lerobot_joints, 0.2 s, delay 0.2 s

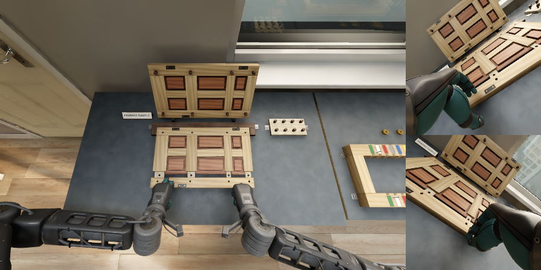R joints -10 49 -61 140 -23 -80 74, 240 -128 72, 0 0 -100, 100 0 0, 0, tips 15 42 124, 24 50 126, 6 50 125, -10 40 60. L joints 35 53 -103 140 -14 -88 99, 244 130 71, 1 0 -100, -100 0 -1, 51, tips 15 -13 124, 24 -80 126, 6 -80 126, -10 -40 66. Torso joints 427. Base. Head 0 69. Camera 216 0 785, 36 0 -93, 0 -100 0
{"right_j1.pos": -9.8, "right_j2.pos": 48.8, "right_j3.pos": -60.8, "right_j4.pos": 139.9, "right_j5.pos": -23.0, "right_j6.pos": -79.8, "right_j7.pos": 73.6, "right_grip.pos": 0, "right_thumb_x.pos": 15.0, "right_thumb_y.pos": 42.0, "right_thumb_z.pos": 123.5, "right_index_x.pos": 23.8, "right_index_y.pos": 50.4, "right_index_z.pos": 125.6, "right_middle_x.pos": 5.5, "right_middle_y.pos": 49.8, "right_middle_z.pos": 125.0, "right_ring_x.pos": -9.8, "right_ring_y.pos": 40.1, "right_ring_z.pos": 59.9, "left_j1.pos": 34.7, "left_j2.pos": 53.3, "left_j3.pos": -103.5, "left_j4.pos": 139.6, "left_j5.pos": -13.6, "left_j6.pos": -87.6, "left_j7.pos": 98.9, "left_grip.pos": 54, "left_thumb_x.pos": 15.1, "left_thumb_y.pos": -13.5, "left_thumb_z.pos": 124.4, "left_index_x.pos": 24.0, "left_index_y.pos": -79.7, "left_index_z.pos": 125.8, "left_middle_x.pos": 6.4, "left_middle_y.pos": -80.1, "left_middle_z.pos": 125.5, "left_ring_x.pos": -9.9, "left_ring_y.pos": -40.1, "left_ring_z.pos": 65.7, "t1.pos": 426.8, "forward.pos": 0.0, "left.pos": 0.0, "turn_left.pos": 0.0, "pan.pos": 0.0, "tilt.pos": 68.7}

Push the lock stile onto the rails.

{"right_j1.pos": -9.4, "right_j2.pos": 48.3, "right_j3.pos": -62.3, "right_j4.pos": 135.1, "right_j5.pos": -24.5, "right_j6.pos": -76.3, "right_j7.pos": 76.2, "right_grip.pos": 0, "right_thumb_x.pos": 15.1, "right_thumb_y.pos": 44.2, "right_thumb_z.pos": 122.3, "right_index_x.pos": 23.2, "right_index_y.pos": 48.6, "right_index_z.pos": 125.0, "right_middle_x.pos": 5.2, "right_middle_y.pos": 49.4, "right_middle_z.pos": 124.4, "right_ring_x.pos": -9.8, "right_ring_y.pos": 41.2, "right_ring_z.pos": 59.8, "left_j1.pos": 34.0, "left_j2.pos": 52.7, "left_j3.pos": -103.8, "left_j4.pos": 138.1, "left_j5.pos": -14.5, "left_j6.pos": -86.8, "left_j7.pos": 99.5, "left_grip.pos": 40, "left_thumb_x.pos": 15.1, "left_thumb_y.pos": -19.7, "left_thumb_z.pos": 124.4, "left_index_x.pos": 24.0, "left_index_y.pos": -70.2, "left_index_z.pos": 125.8, "left_middle_x.pos": 6.4, "left_middle_y.pos": -72.6, "left_middle_z.pos": 125.5, "left_ring_x.pos": -9.9, "left_ring_y.pos": -40.2, "left_ring_z.pos": 65.3, "t1.pos": 427.1, "forward.pos": 0.0, "left.pos": 0.0, "turn_left.pos": 0.0, "pan.pos": 0.0, "tilt.pos": 68.7}
